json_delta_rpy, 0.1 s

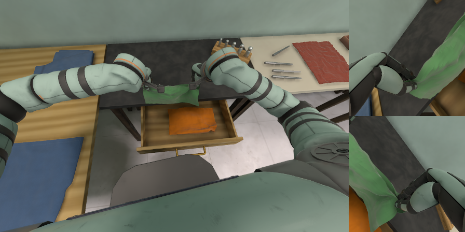R 442 -180 915, 1 0 -100, 100 6 1, 0, tips 14 25 104, 18 37 104, 4 38 104. L 461 1 913, 1 1 -100, -97 26 0, 0, tips 14 -30 104, 20 -40 105, 3 -45 104. Base. Camera 125 -16 1343, 41 -11 -91, -21 -98 3

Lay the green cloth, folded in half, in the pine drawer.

{"right": {"position": {"x": -1.5, "y": -3.4, "z": -22.2}}, "left": {"position": {"x": -1.2, "y": -3.1, "z": -22.3}, "grip": 0.01}}
